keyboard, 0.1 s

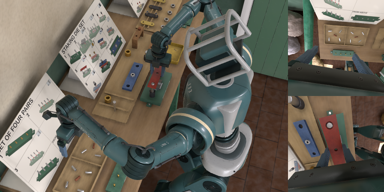R 97 1491 1369, 0 100 0, 95 0 -31, 40. L -226 1326 869, 0 100 0, 46 0 89, 110. Base. Camera 1608, 2 77 63, 100 -2 0

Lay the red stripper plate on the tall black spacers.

R> f10 x40
